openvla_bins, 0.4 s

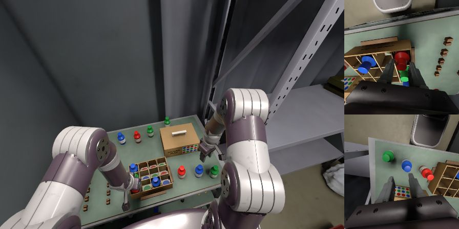R 175 220 758, 0 73 69, -81 40 -42, 38. L -190 356 731, 2 51 86, -100 -5 5, 38. Base. Camera 882, 0 -73 -69

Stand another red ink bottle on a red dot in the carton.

128 128 127 128 128 128 102 123 93 140 131 124 125 103 128 128 128
